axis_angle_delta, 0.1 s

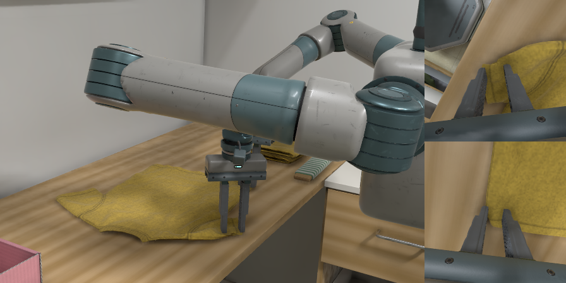R 516 -268 816, 0 0 -100, 99 11 0, 24. L 419 11 817, 0 -1 -100, 78 63 0, 30. Base. Camera -93 1068 1372, 46 -84 -29, -87 -49 4

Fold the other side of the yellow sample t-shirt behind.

right position: 0.0 0.0 -0.3
left position: 0.0 0.0 -0.2; gripper: 3.0
